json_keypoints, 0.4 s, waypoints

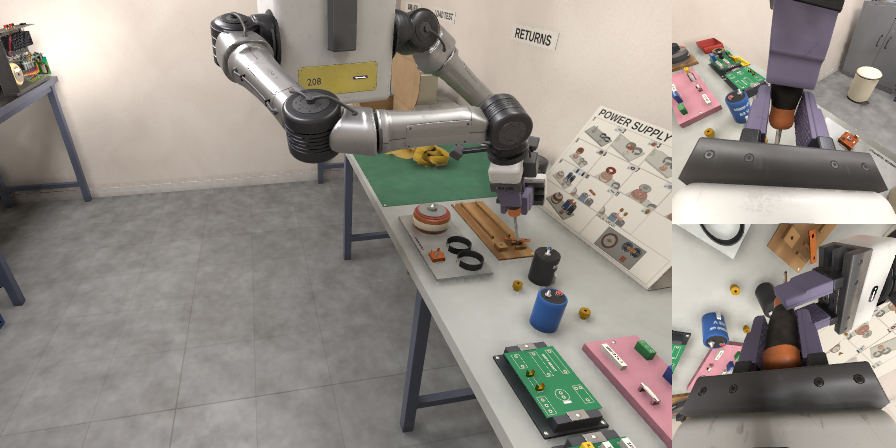R 526 189 1046, -7 41 -91, -63 69 36, 29. L 517 212 1014, 61 -79 -1, -78 -59 -21, 29. Base. Camera 1084 -417 1429, -79 32 -52, 38 93 0
{"right": {"points": [535.0, 139.5, 1155.3, 541.8, 172.2, 1037.5, 510.9, 206.1, 1055.4]}, "left": {"points": [444.0, 307.2, 1015.3, 498.1, 197.5, 1009.0, 536.1, 226.6, 1019.4]}, "base": [0.0, 0.0, 0.000]}

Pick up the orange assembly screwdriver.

{"right": {"points": [535.7, 139.7, 1155.5, 533.7, 182.4, 1042.9, 521.2, 196.2, 1050.2]}, "left": {"points": [443.7, 308.2, 1015.0, 491.0, 193.4, 1007.2, 542.2, 232.5, 1021.4]}, "base": [-0.1, 0.0, 0.000]}
